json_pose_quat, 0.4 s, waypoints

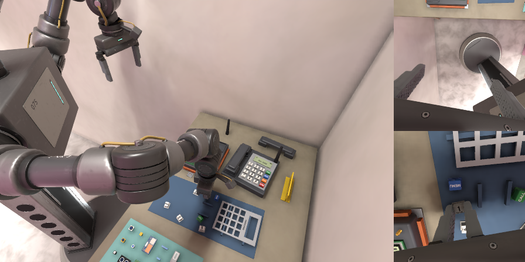R 598 -230 22, 0 0 -100, -46 -89 0, 17. L 375 70 394, 0 0 -100, -76 -65 0, 110. Base. Camera 495 -614 754, 12 69 -71, 98 -19 -1
{"right": {"position": [0.598, -0.230, 0.022], "rotation": [0.001, -0.971, 0.238, 0.001], "gripper": 0.017}, "left": {"position": [0.375, 0.070, 0.394], "rotation": [0.001, -0.909, 0.417, 0.001], "gripper": 0.110}, "base": [0.000, 0.000, 0.000]}

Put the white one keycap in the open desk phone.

{"right": {"position": [0.598, -0.229, 0.032], "gripper": 0.014}}
